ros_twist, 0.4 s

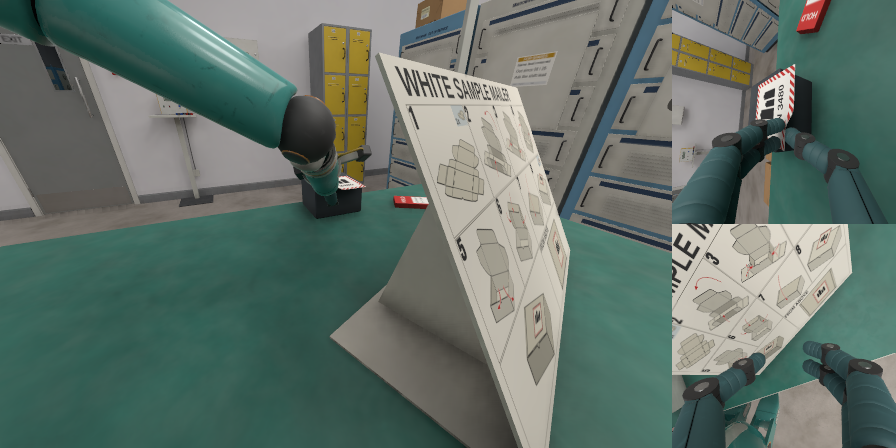R 388 -276 244, 24 20 -95, 4 -98 -20, 40, tips 0 -29 145, 12 29 147, -12 28 147. L 696 12 86, 84 -10 -54, -54 -23 -81, 0, tips 0 8 145, 12 -7 146, -12 -10 146. Base. Head 0 26. Camera 199 0 238, 90 0 -43, 0 -100 0

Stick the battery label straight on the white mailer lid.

right_twist: {linear: {x: 0.000, y: 0.000, z: 0.000}, angular: {x: 0.00, y: 0.00, z: 0.00}}
right_gripper: {position: 0.041}
right_thumb: {thumb_x: 0.000, thumb_y: 0.000, thumb_z: 0.000}
right_index: {index_x: 0.000, index_y: 0.000, index_z: 0.000}
right_middle: {middle_x: 0.000, middle_y: 0.000, middle_z: 0.000}
left_twist: {linear: {x: 0.010, y: 0.005, z: 0.023}, angular: {x: 0.00, y: 0.00, z: 0.00}}
left_gripper: {position: 0.000}
left_thumb: {thumb_x: 0.000, thumb_y: -0.011, thumb_z: -0.005}
left_index: {index_x: 0.000, index_y: 0.013, index_z: -0.006}
left_middle: {middle_x: 0.000, middle_y: 0.008, middle_z: -0.004}
cmd_vel: {linear: {x: 0.000, y: 0.000}, angular: {z: 0.000}}
head: {pan: 0.00, tilt: 0.00}
